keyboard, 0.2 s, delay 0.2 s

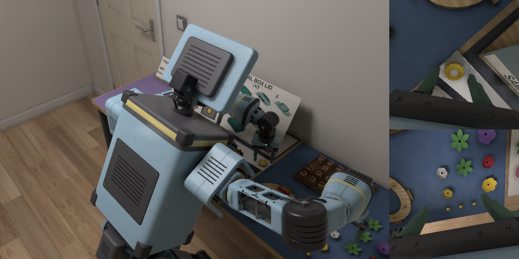R 446 978 706, -1 100 0, 66 0 -75, 110. L 275 1081 1149, 0 100 1, -97 0 24, 60. Base. Camera 1917, -2 62 79, 100 3 0

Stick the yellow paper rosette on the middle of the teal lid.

L> f3
